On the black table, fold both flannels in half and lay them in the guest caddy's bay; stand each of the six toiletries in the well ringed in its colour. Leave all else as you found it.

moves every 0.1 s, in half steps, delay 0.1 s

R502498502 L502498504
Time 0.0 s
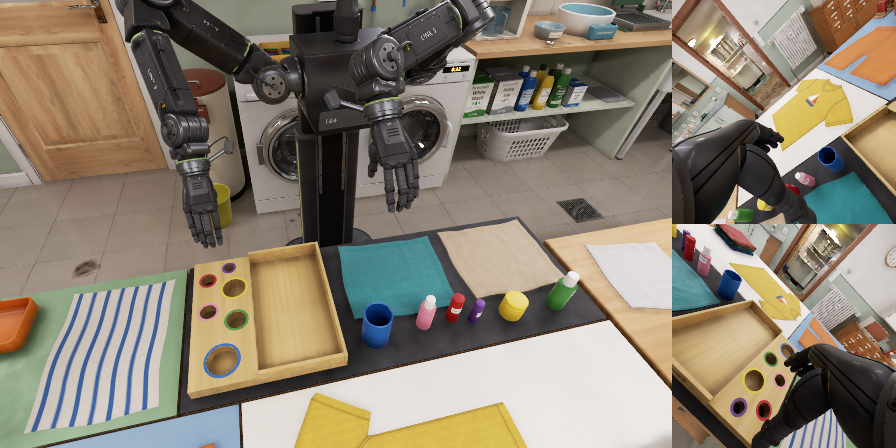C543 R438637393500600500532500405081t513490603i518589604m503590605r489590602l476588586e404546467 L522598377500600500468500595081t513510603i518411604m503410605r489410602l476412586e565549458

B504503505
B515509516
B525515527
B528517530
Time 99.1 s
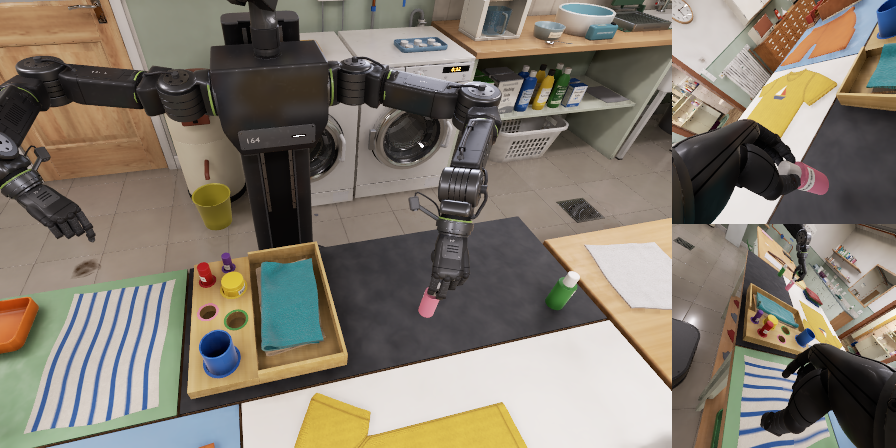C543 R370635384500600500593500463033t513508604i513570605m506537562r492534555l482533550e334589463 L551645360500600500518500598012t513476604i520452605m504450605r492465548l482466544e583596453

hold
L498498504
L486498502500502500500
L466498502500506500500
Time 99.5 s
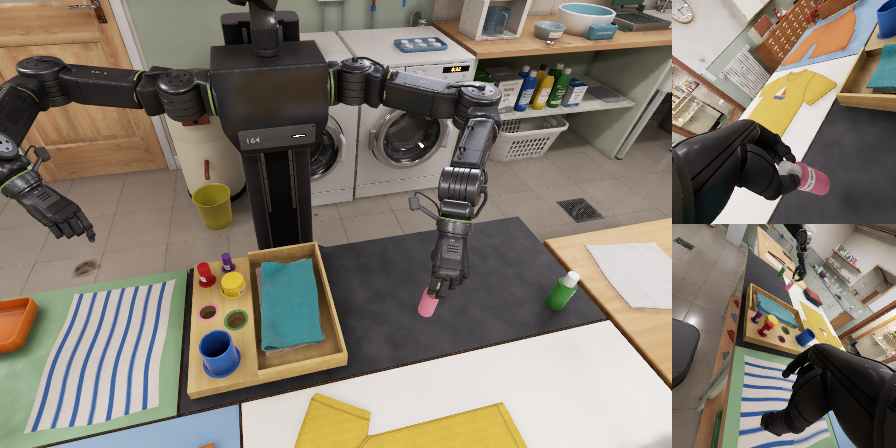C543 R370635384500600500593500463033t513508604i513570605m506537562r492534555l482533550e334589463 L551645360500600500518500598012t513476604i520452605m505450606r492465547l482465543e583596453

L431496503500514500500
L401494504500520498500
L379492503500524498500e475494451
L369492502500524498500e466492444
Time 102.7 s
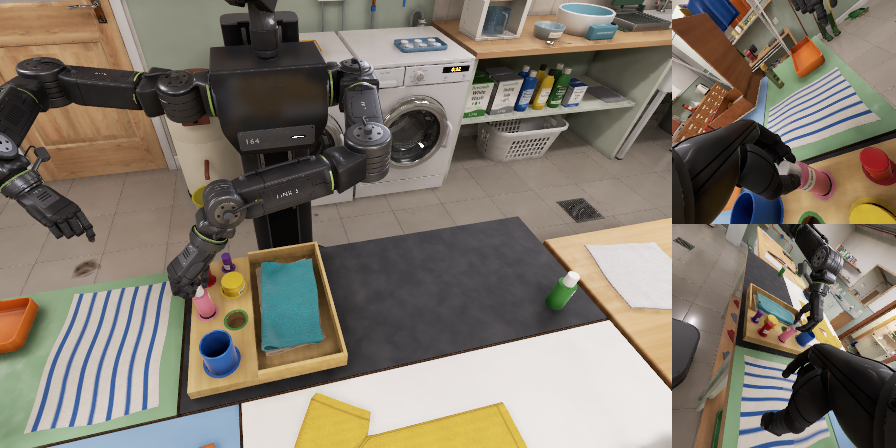C543 R370635384500600500593500463033t513508604i513570605m506537562r492534555l482533550e334590463 L434648360503600500582498557012t513476604i520452605m505451606r491464547l482465543e518599409

L502518502
L502520502
L502522502
L502520504e496522502
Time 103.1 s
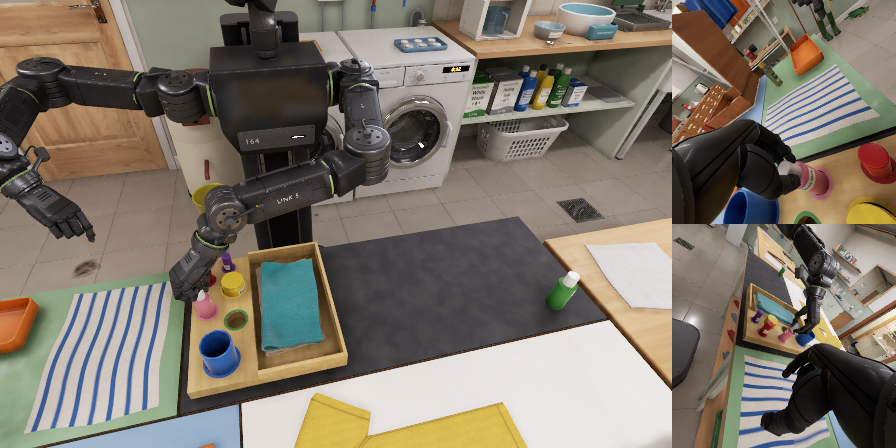C543 R370635384500600500593500463033t513508604i513570605m506537562r492534555l482533550e334590463 L434652360503600500582498557012t513476604i520452605m505451606r491464547l482465543e518601409

L502514504e500526504
L502506504
L502502502
hold
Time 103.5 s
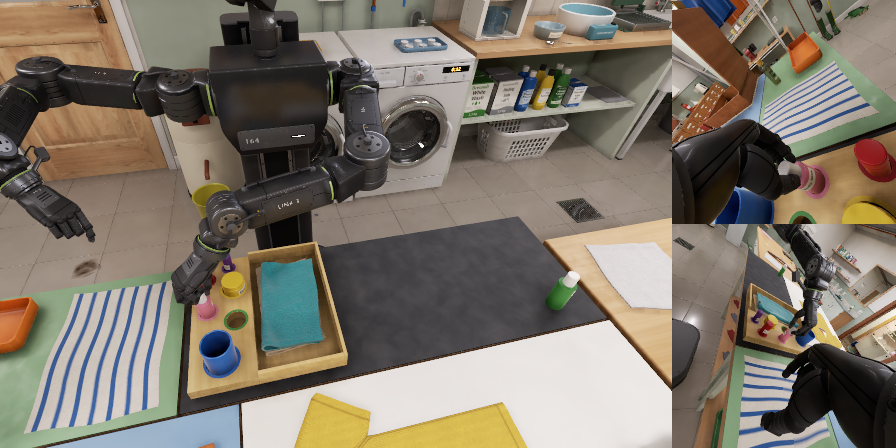C543 R370635384500600500593500463033t513508604i513570605m506537562r492534555l482533550e334589463 L434654360503600500582498557012t513476604i520452605m505451606r491464547l482465543e518605409

hold
Lt499488497i499504499m500508496
L502498502t500496499i500501500m500503499
Lt500501500i500499500m500499500
L502494502t500501500i500499500
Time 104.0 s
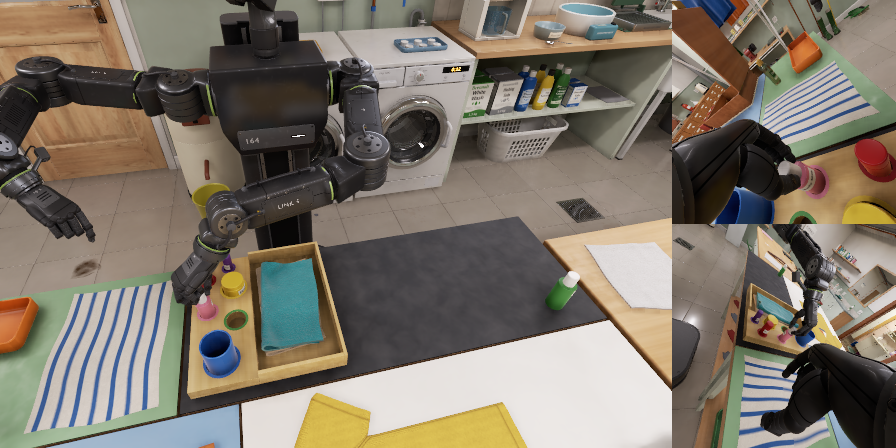C543 R370635384500600500593500463033t513508604i513570605m506537562r492534555l482533550e334589463 L434654360503600500582498557013t513477605i520452605m505450606r491464547l482465543e517605409

L502482502t500501500i500498500m500498500
L506466503500498500500t500502500i500497500m500498500
L528448505500494500500t500505500i500493500m500493500r500501501l500500501
L555440508500488500500t500510500i500487500m500488499l500500502
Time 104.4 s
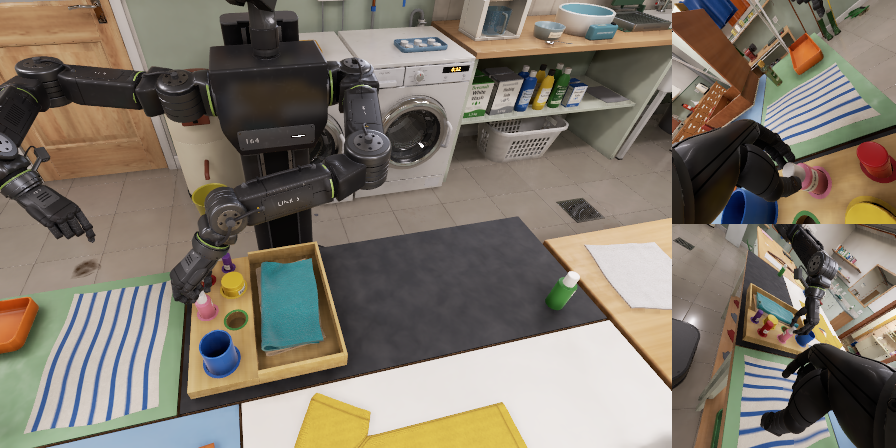C543 R370635384500600500593500463033t513508604i513570605m506537562r492534555l482533550e334589463 L435650360503600500581497558020t513480605i520448605m505446606r491464547l481465543e519602409

L591452510500482502500t500514500i500483500m500484499r500502505l500501503
L618474510500476502500t500510500i500486500m500487500r500501503l501502505
L634492510500472502500t500504500m500493500r500501506e612490528
L638498511500470500500l500500502e611488536
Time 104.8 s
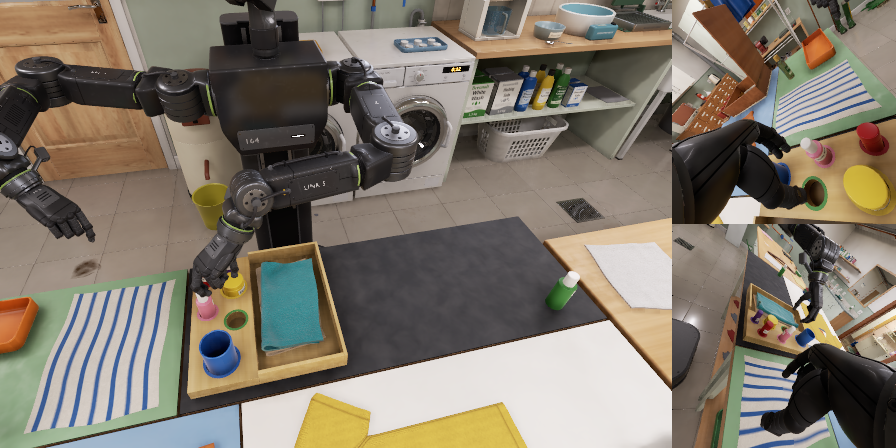C543 R370635384500600500593500463033t513508604i513570605m506537562r492534555l482533550e334589463 L449644361502600499575499566048t513492605i520432605m505431606r491466551l482466547e530600410

L637500513500470500500r500500504l500500501
L637500513500472500500l500500501
L639500513502472500500l501501502
L639500513502472498500l501500501
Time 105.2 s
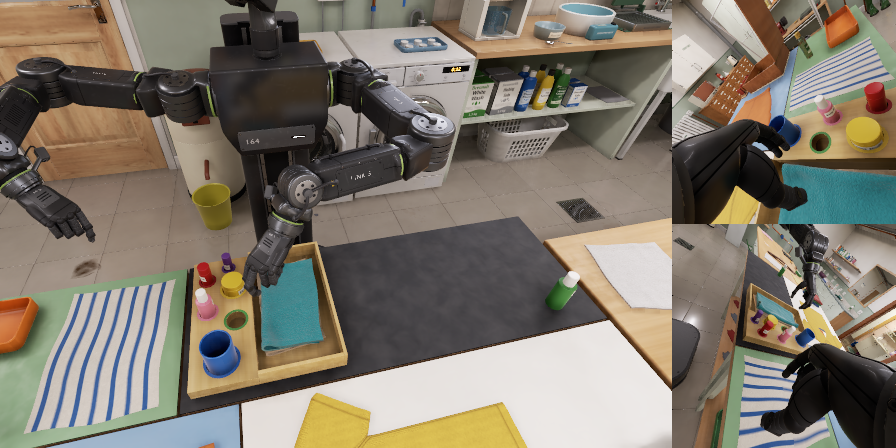C543 R370635384500600500593500463033t513508604i513570605m506537562r492534555l482533550e334590463 L472644363502600499562500578049t513491605i520430605m505430605r491466555l482467549e550598418

L639500513502470498500l501500501e588496566
L639500513500470500500e581492569
L640500511500470500500
L638502511500472500500
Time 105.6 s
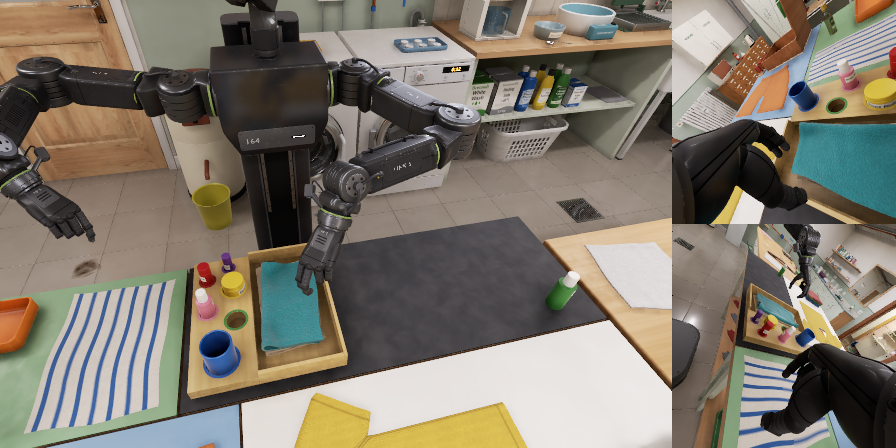C543 R370635384500600500593500463033t513508604i513570605m506537562r492534555l482533550e334589463 L495644365502600500548499588049t513491605i520430605m505430605r491466556l482467550e565598429

L638500511500472500500
L637500513500472500500
L637500513500470500500
L637500513500470500500e544494575
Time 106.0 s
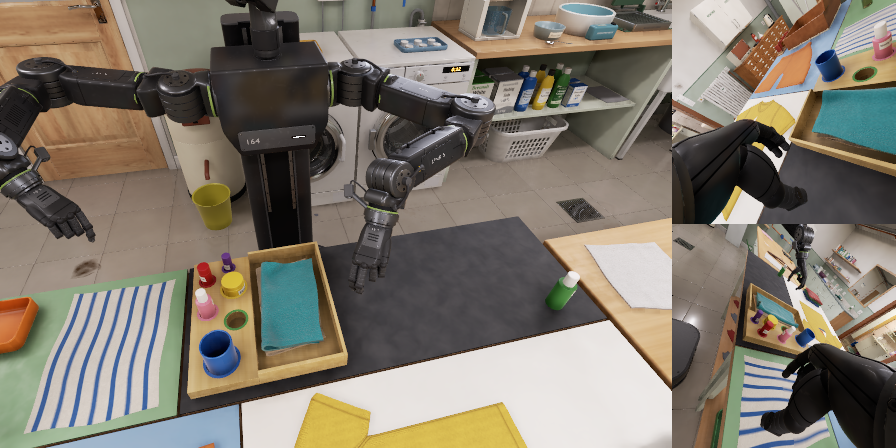C543 R370635384500600500593500463033t513508604i513570605m506537562r492534555l482533550e334590463 L519644366501600500533500595049t513491605i520430605m505430605r491466556l482467550e577598442

L637500513500470500500
L637500513500472498500
L637500513500472498500
L636500510500472500500
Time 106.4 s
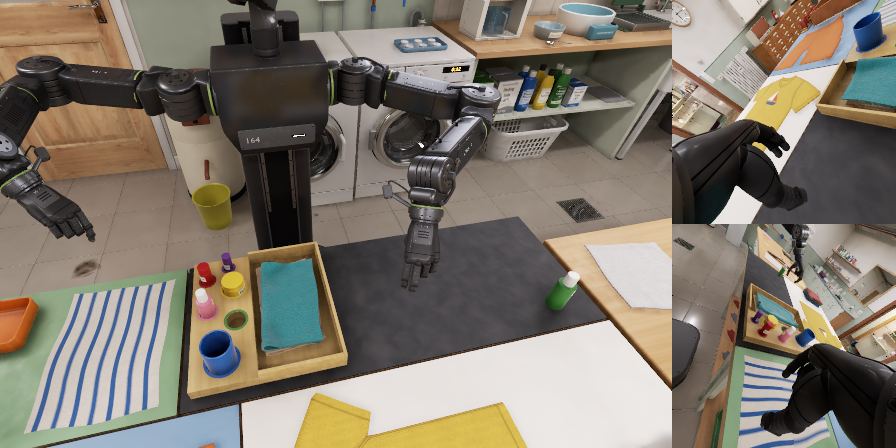C543 R370635384500600500593500463033t513508604i513570605m506537562r492534555l482533550e334589463 L542644368501600500516500599049t513491605i520430605m505430605r491466556l482467550e584598455

L636500510500470500500
L636500510500470500500
L637500513500470500500
L637498513498472500500e510494535
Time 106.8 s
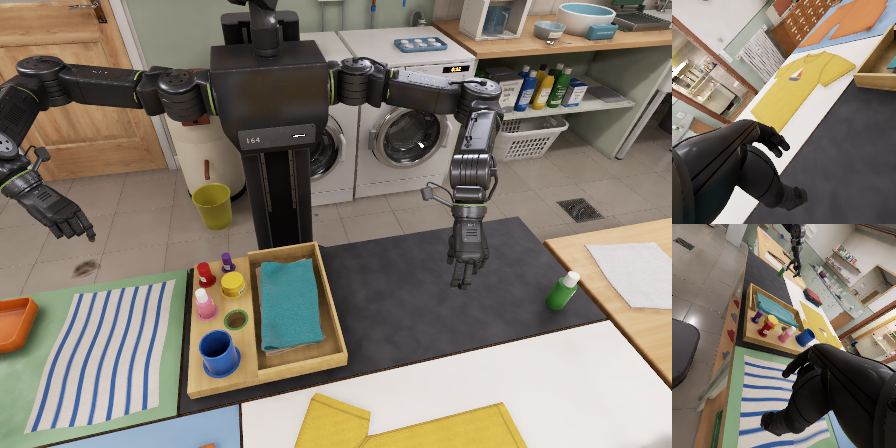C543 R370635384500600500593500463033t513508604i513570605m506537562r492534555l482533550e334589463 L565644370501600500499500600049t513491605i520430605m505430605r491466556l482467550e587598464

L635500512498472500500e507492527
L635498512498472498500
L635500512500470498500
L636498510500470498500
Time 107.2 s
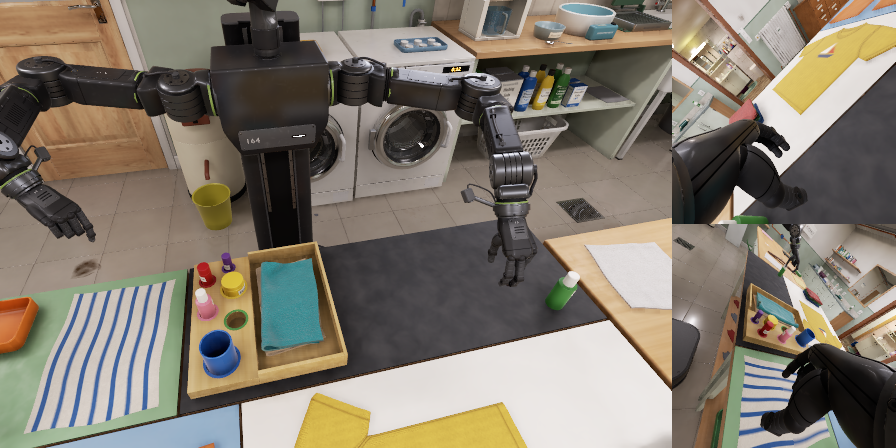C543 R370635384500600500593500463033t513508604i513570605m506537562r492534555l482533550e334589463 L591644372500600500480500598049t513491605i520430605m505430605r491466556l482467550e588597470

L636500510500470500500
L636500510498472500500
L631500512498472500500
L626498511498474498500
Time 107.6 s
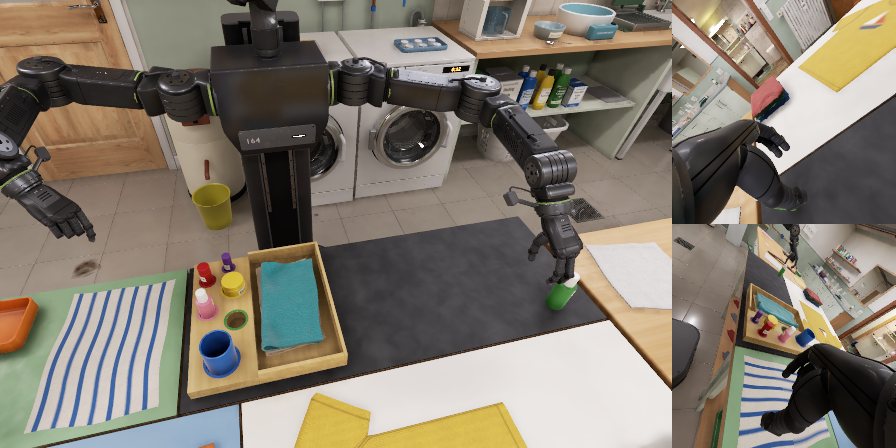C543 R370635384500600500593500463033t513508604i513570605m506537562r492534555l482533550e334589463 L612645373499600500466500594049t513491605i520430605m505430605r491466556l482467550e588598469

L600498509500478498500
L572500506500484498500
L538500502
hold
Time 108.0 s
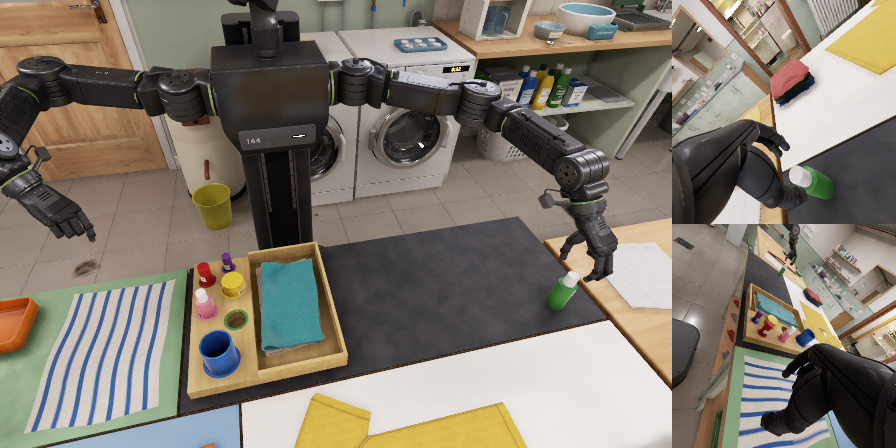C543 R371635384500600500593500463033t513508604i513570605m506537562r492534555l482533550e334589463 L629645375499600500454500589049t513491605i520430605m505430605r491466556l482467550e587599464

hold
hold
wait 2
L500508502t500496500i499505500m500505500
L498518502
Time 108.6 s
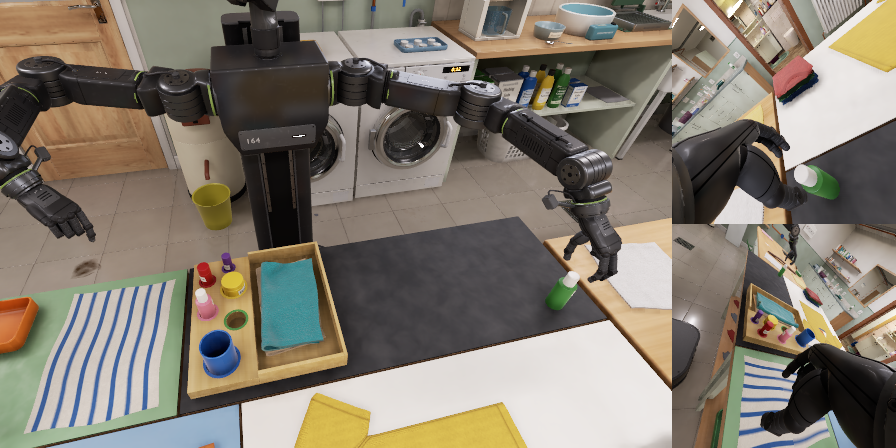C543 R370635384500600500593500463033t513508604i513570605m506537562r492534555l482533550e334589463 L630645375500600500454500589049t513491605i520430605m505430605r491466556l482467550e586599463

L498532502t500496500i500505500m500505500
L498540502t500496500i500505500m500505500e498506496
L500540502t500496500i500505500m500505500
L500530502t500496500i500505500m500505500
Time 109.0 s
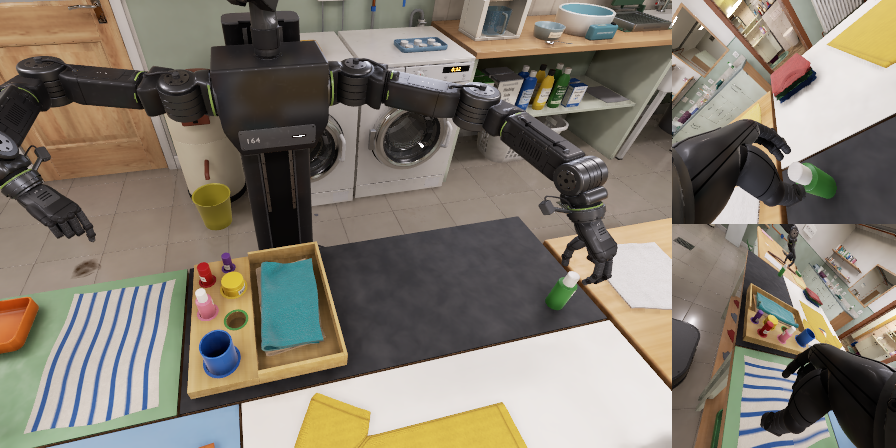C543 R370635384500600500593500463033t513508604i513570605m506537562r492534555l482533550e334589463 L629649375500600500454500589038t513487605i520436605m505436605r491466556l482467550e586600462

L500518502t500495500i500505500m500505500
Lt500495500i500505500m500505500
Lt499494500i500505500m500505500
Lt499494500i500505500m500505500
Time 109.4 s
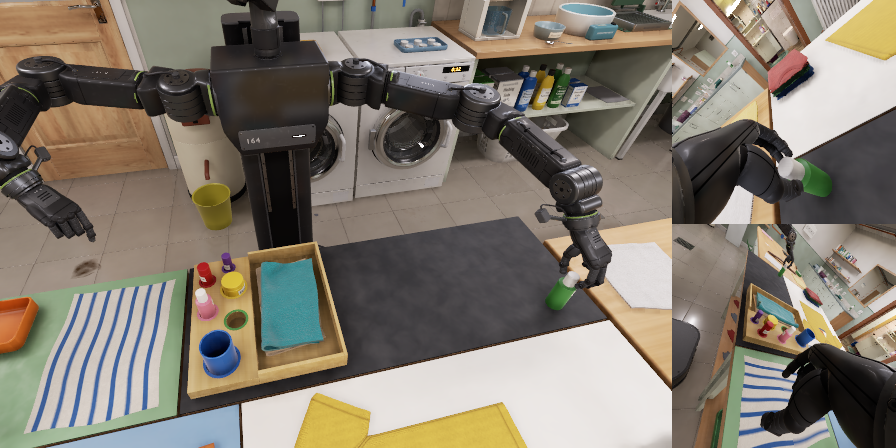C543 R370635384500600500593500463033t513508604i513570605m506537562r492534555l482533550e334589463 L630654374500600500454500589025t513481605i520443605m505443605r491466556l482467550e586601462

Lt500494500i500505500m500506500
Lt500499500i500506500m500506500
Lt500495499i500502499m500502499
Lt501488497i499504499m500503498r500500498l500500498
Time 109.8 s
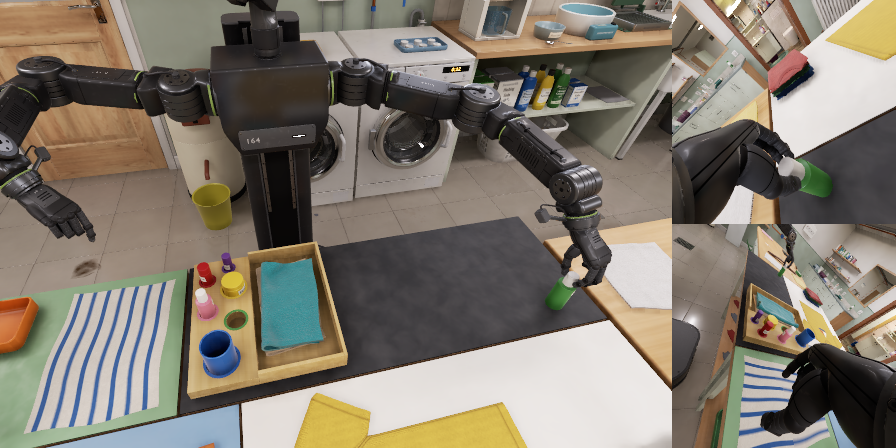C543 R370635384500600500593500463033t513508604i513570605m506537562r492534555l482533550e334589463 L630654374500600500454500589019t512478605i520447606m505447606r491466556l482467550e586601462

Lt502481495i499505498m500505497
Lt502482495i499507498m500507497r500500497
Lt502483495i499509497m499509497l501500498
Li498510497r500500498
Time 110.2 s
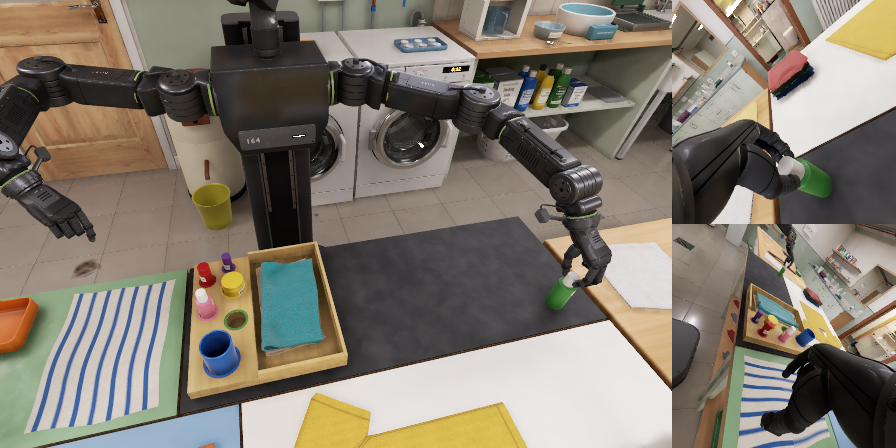C543 R370635384500600500593500463033t513508604i513570605m506537562r492534555l482533550e334589463 L630654375500600500454500589017t512476605i520447606m506447606r491466554l482467548e586601462

Lr500500498l501500498
Li498509497r500500498l500500498
L500490502
L500476502m500507497r500500498l500500498
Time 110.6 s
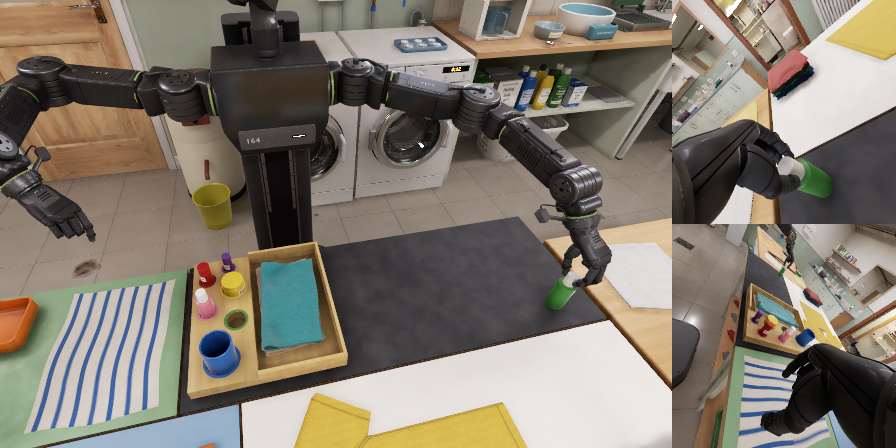C543 R370635384500600500593500463033t513508604i513570605m506537562r492534555l482533550e334589463 L630654375500600500454500589016t512476605i520447606m505448606r492466551l482467546e586601462

L498456502
L498442502
L498444502r500499498l500499499
L500454502
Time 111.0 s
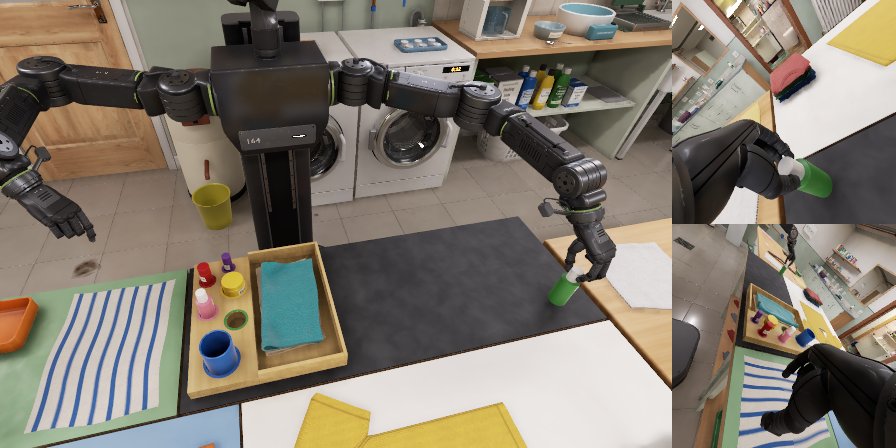C543 R371635384500600500593500463033t513508604i513570605m506537562r492534555l482533550e334589463 L629647374500600500454500589016t512476605i520447606m505448606r492466549l482467544e587599463

L500472502
hold
hold
hold
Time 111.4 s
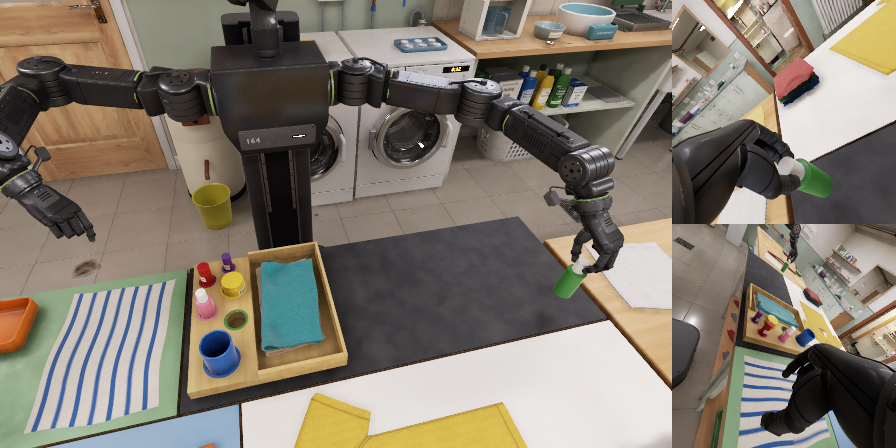C543 R370635384500600500593500463033t513508604i513570605m506537562r492534555l482533550e334589463 L630642375500600500454500589016t512476605i520447606m505448606r492465548l482466544e587598463

L482498500500502500500
L462498498500508500500
L426496494500516500500
L398494493500522500500
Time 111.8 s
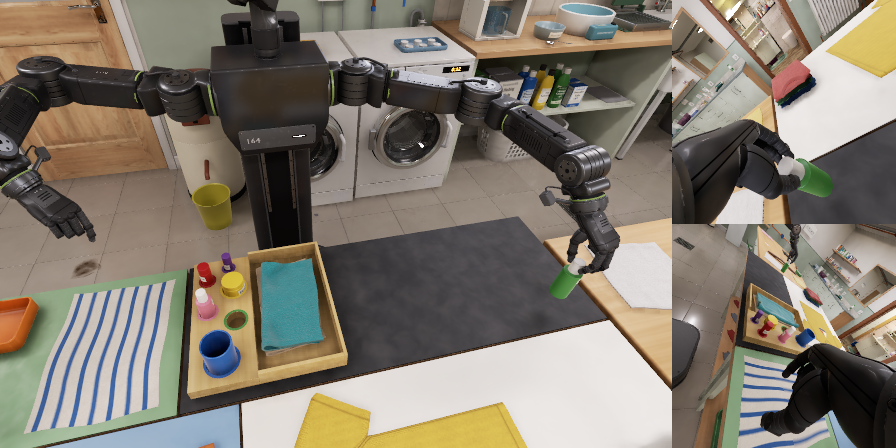C543 R371635384500600500593500463033t513508604i513570605m506537562r492534555l482533550e334589463 L624642374500600500457500590016t512476605i520447606m505448606r492465548l482466544e587598465

L374494491500526500500
L364494490500528500500
L360494489500530502500e503494508
L360494489500530502500e502492502
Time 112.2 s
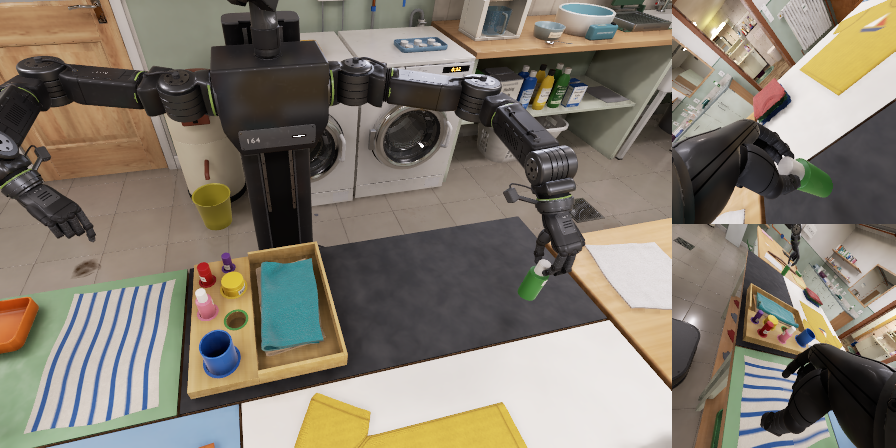C543 R370635384500600500593500463033t513508604i513570605m506537562r492534555l482533550e334589463 L603642372501600500472501596016t512476605i520447606m505448606r492465548l482466544e588597469

L360494489500532502500
L361494487500532502500
L361494487500532502500
L361494487500530502500
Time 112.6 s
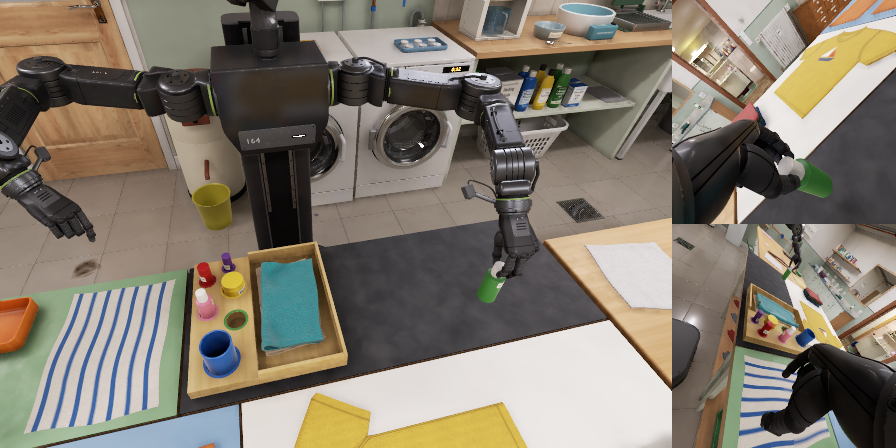C543 R370635384500600500593500463033t513508604i513570605m506537562r492534555l482533550e334589463 L582641370501600499487501599016t512476605i520447606m505448606r492465548l482466544e588597468

L358496489500530502500
L360494489500530500500t501483495r500499499l500499499e487496454
L360494489500530502500e483494448
L363492487500530500500e478492441
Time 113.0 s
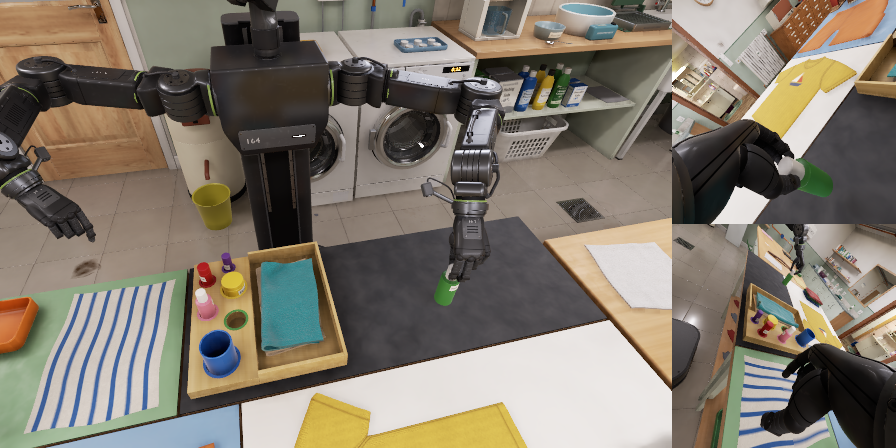C543 R370635384500600500593500463033t513508604i513570605m506537562r492534555l482533550e334589463 L558641367501600499505501600016t512476605i520447606m505448606r492465548l482465543e586597462

L362494489500530502500e475496437
L362494489500530502500
L362494489500530502500
L362494489500530500500
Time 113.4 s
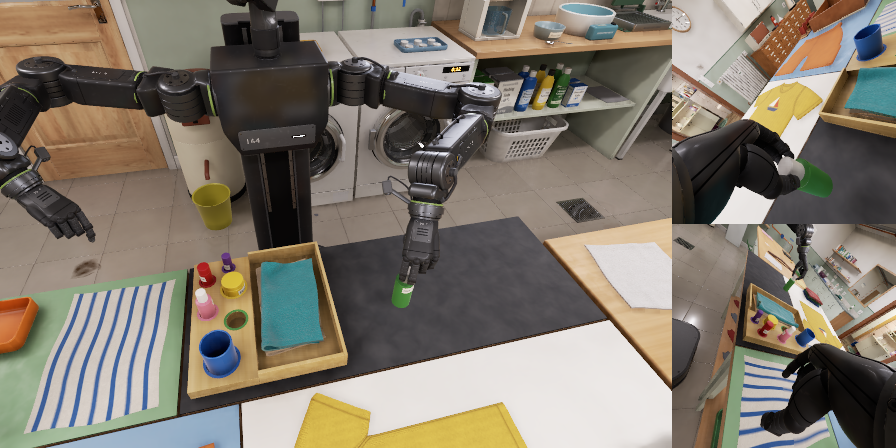C543 R370635384500600500593500463033t513508604i513570605m506537562r492534555l482533550e334589463 L535640365500600499522501597016t512476605i520447606m505448606r492465547l482465543e582596452

L362494489500530500500
L362494489500530502500e448498424
L362494489500530502500e440496423
L364494490498530502500e432494424
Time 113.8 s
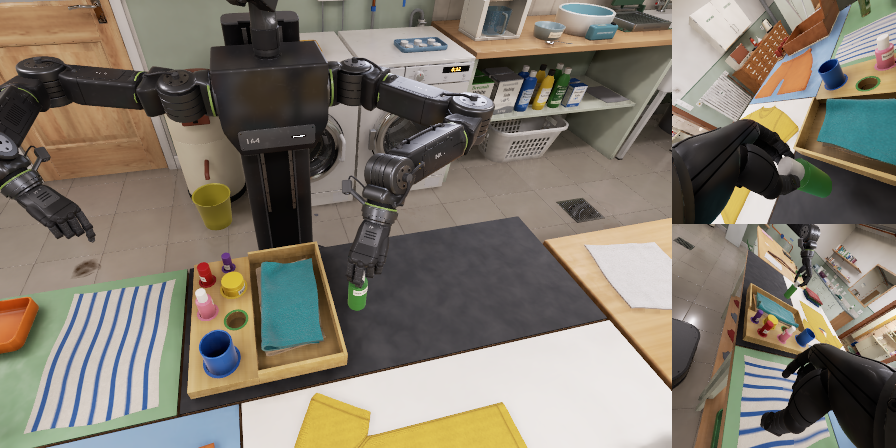C543 R370635384500600500593500463033t513508604i513570605m506537562r492534555l482533550e334589463 L511639362500600500539500592016t512476605i520447606m505448606r492465547l482465543e575596439

L364494490498530502500e425498426
L364494490498530502500e419502427
L364494490500530502500e413502430
L364494490500530500500e406502434
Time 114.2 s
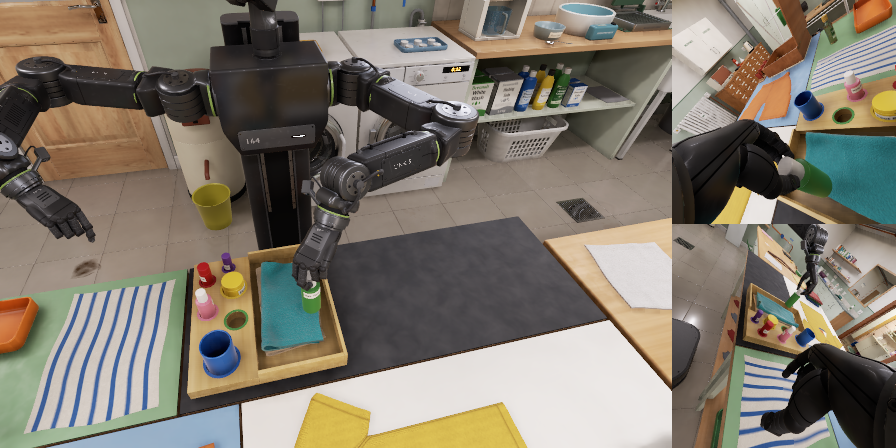C543 R370635384500600500593500463033t513508604i513570605m506537562r492534555l482533550e334589463 L484638360500600500557501582016t512476605i520447606m505448606r492465547l482465543e559596423

L364494490498530500500e400500439
L364496490498530502500e395502445
L370506490498528502500e398506455
L384520492500524502500
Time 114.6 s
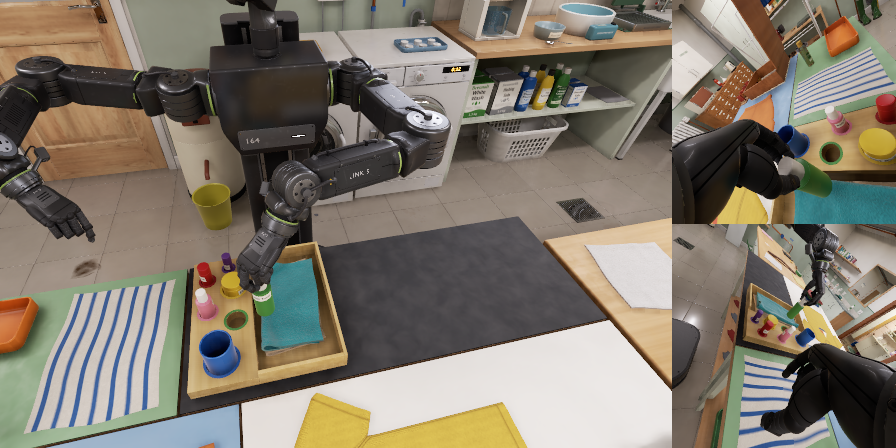C543 R370635384500600500593500463033t513508604i513570605m506537562r492534555l482533550e334589463 L464638358500600500569500572016t512476605i520447606m505448606r492465547l482465543e546596416

L420532494498518502500
L456538497
L488528501
hold
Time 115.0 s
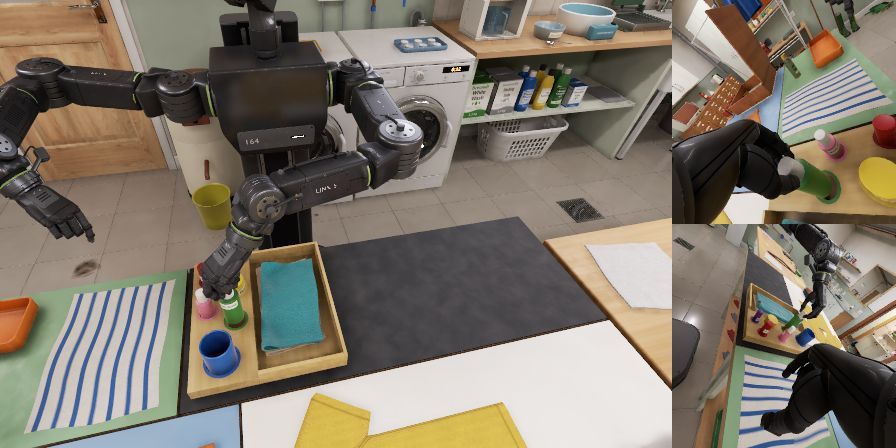C543 R370635384500600500593500463033t513508604i513570605m506537562r492534555l482533550e334590463 L450644356499600499576501565016t512476605i520447606m505448606r492465547l482465543e532600411

L504502502500500500500
hold
hold
L504500504
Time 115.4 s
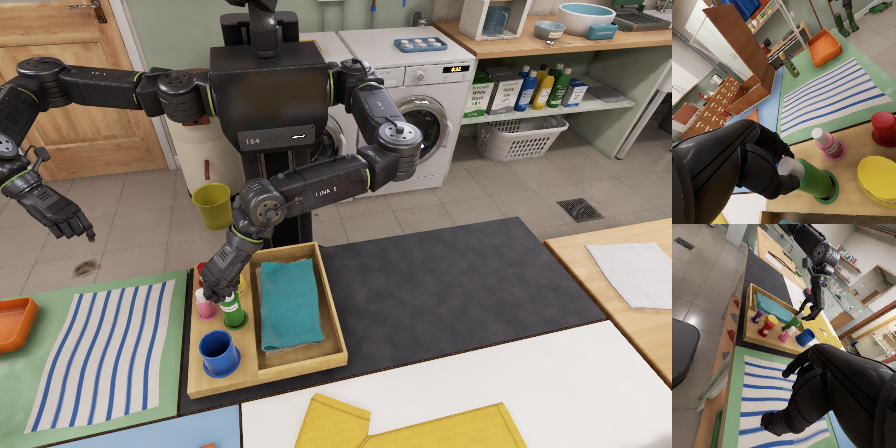C543 R370635384500600500593500463033t513508604i513570605m506537562r492534555l482533550e334590463 L450645356499600499576501565016t512476605i520447606m505448606r492465547l482465543e532600411

L505504507
L505508507
L504512504
L502514502
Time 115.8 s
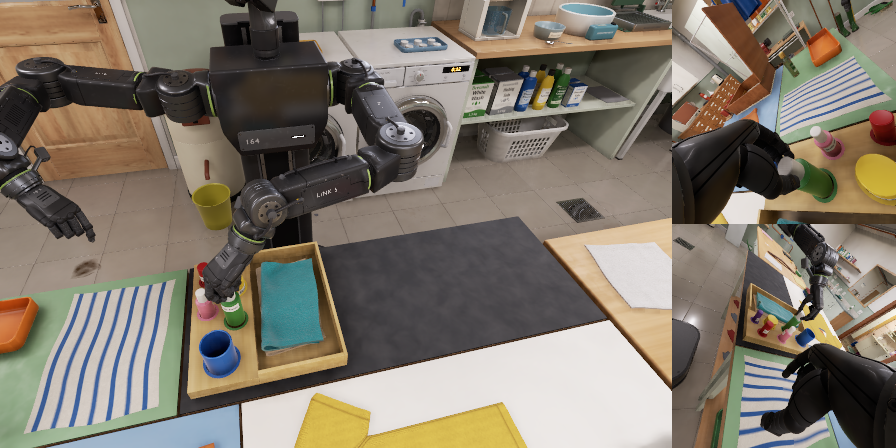C543 R370635384500600500593500463033t513508604i513570605m506537562r492534555l482533550e334590463 L451646357499600499576501565016t512476605i520447606m505448606r492465547l482465543e533600411

L500518502
L500520502
L502522504
L502520502
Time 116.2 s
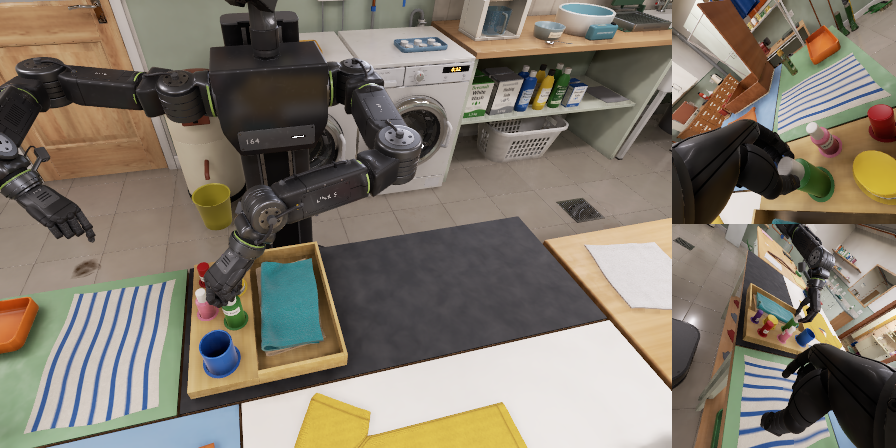C543 R370635384500600500593500463033t513508604i513570605m506537562r492534555l482533550e334590463 L450649357499600499576501565016t512476605i520447606m505448606r492465547l482465543e533602411

L502514502
L502508502
hold
hold
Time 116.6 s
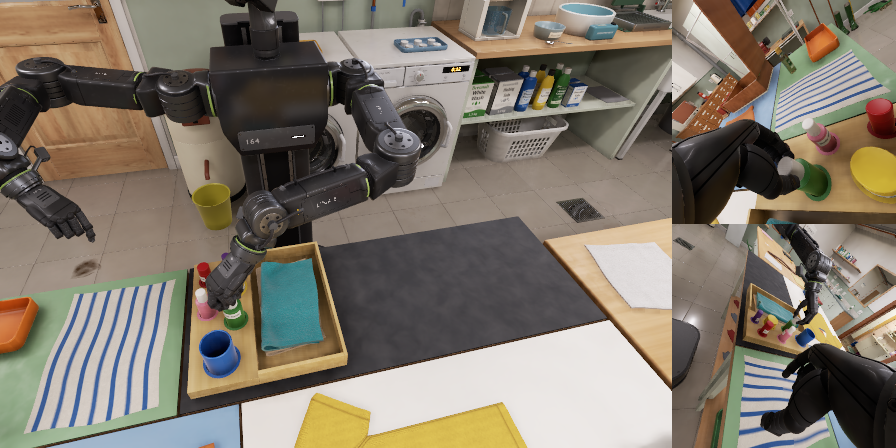C543 R370635384500600500593500463033t513508604i513570605m506537562r492534555l482533550e334590463 L450652357499600499576501565016t512476605i520447605m505448606r492465547l482465543e533604411

hold
L502498502t502487496i499507497m500506497r500499500
Lt501496499i499503499m500502499r500499500
L502496502t500501500i500499500m500499500r500501500
L502494502t500501500r500501500
L502480502t500501500i500498500m500498500
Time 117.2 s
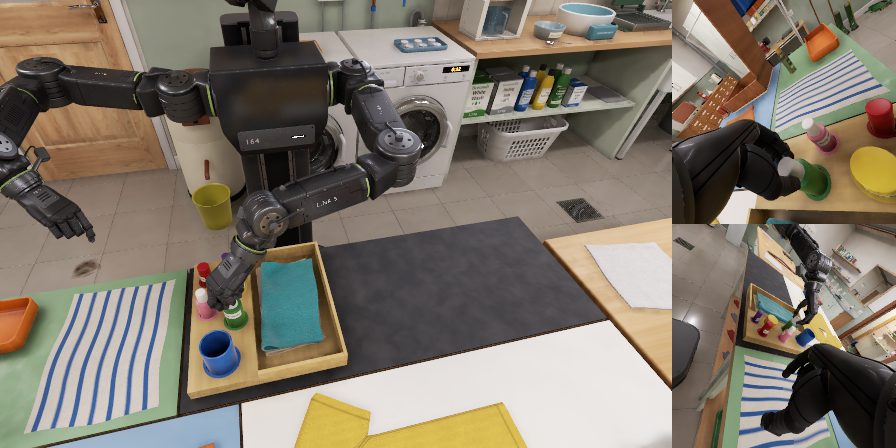C543 R370635384500600500593500463033t513508604i513570605m506537562r492534555l482533550e334590463 L450652357499600499576501565020t512478605i520446605m505447606r492465547l482465543e533604411

L504460504t500502500i500497500m500497500
L513430511500498500500t500505500i500494500m500494500r500500501l500501501
L528412523500494500500t501509500i500490500m500489500r500502502e532446505
L555420546500488500500t501513500i500486500m500486500r500501505l501502504
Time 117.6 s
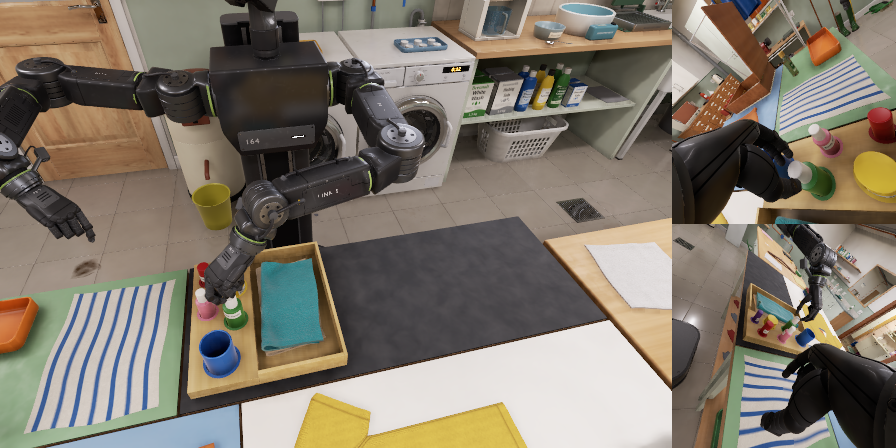C543 R370635384500600500593500463033t513508604i513570605m506537562r492534555l482533550e334590463 L451644358499600499576501565027t512481605i520442605m505442606r492465548l481465543e534601411

L583444567500482500500t501515500i500484500m501483500l500501503
L606470584500478500500r500500503l501501505
L613482588502476500500t500506499r500500502
L613486588502476498500r500500502l501500503
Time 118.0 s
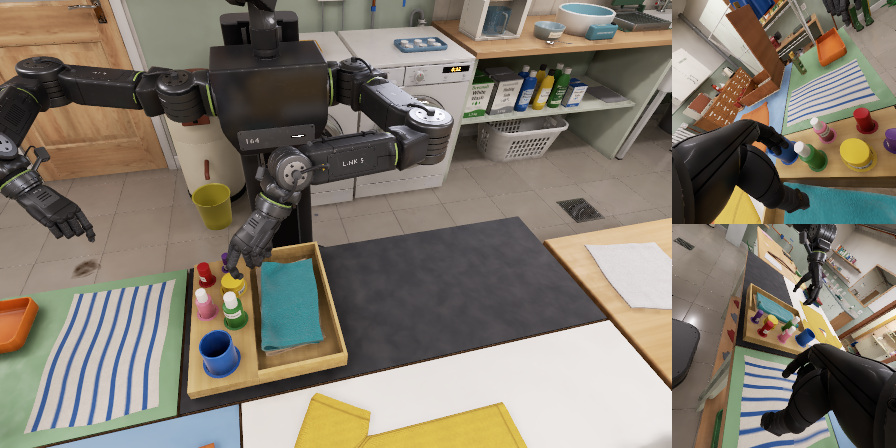C543 R370635384500600500593500463033t513508604i513570605m506537562r492534555l482533550e334589463 L465635368499600498568502573059t513497605i520425606m505425606r492466552l482467548e547594416

L611486588504476498500e601488575
L611486590502476498500r500500502l500500501e598486585
L613486590502476500500e594488597
L611488588502476498500e588492602
